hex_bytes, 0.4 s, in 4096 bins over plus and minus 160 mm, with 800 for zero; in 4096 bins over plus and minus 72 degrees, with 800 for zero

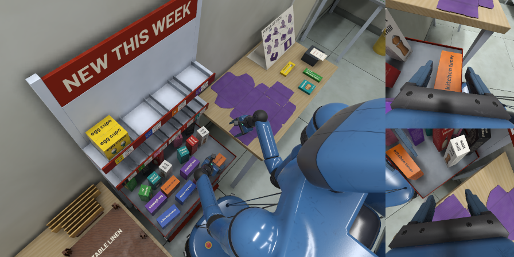R 333 1245 691, -38 91 16, -36 -31 88, 73. L 243 1374 535, 52 62 59, 75 0 -66, 79. Base. Camera 2160, 6 87 48, 100 -7 0

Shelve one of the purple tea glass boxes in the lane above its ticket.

8008008008008008003A079980090C7FD8027FE28D800800800
